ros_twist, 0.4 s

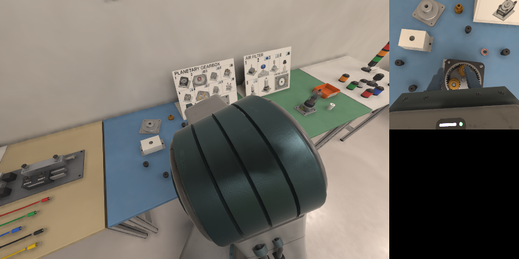R 359 386 149, 24 43 -87, 87 -49 0, 46. Base. Head 26 50. Camera -8 183 689, 58 28 -77, 44 -90 0

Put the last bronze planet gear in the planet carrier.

twist: {linear: {x: 0.154, y: 0.201, z: -0.067}, angular: {x: 0.04, y: -0.01, z: -0.11}}
gripper: {position: 0.046}
cmd_vel: {linear: {x: 0.000, y: 0.000}, angular: {z: 0.000}}
head: {pan: 0.00, tilt: 0.00}
